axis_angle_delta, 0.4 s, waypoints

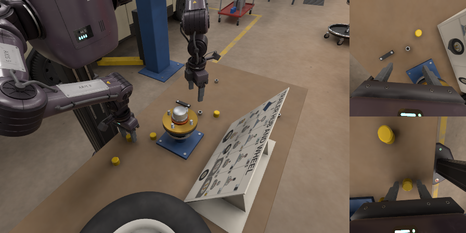R 288 -88 19, 0 1 -100, -100 -2 0, 48. L 457 181 146, 0 0 -100, 82 -58 0, 80. Base. Camera 763 -406 664, -41 57 -71, 83 55 -4

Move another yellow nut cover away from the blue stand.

right position: 0.0 0.0 0.0; rotation: 0.43 -0.51 0.74 0.6; gripper: 1.6
left position: 0.0 0.0 0.0; rotation: -0.20 -0.21 0.96 0.8; gripper: 8.1
base: 0.0 0.0 0.0
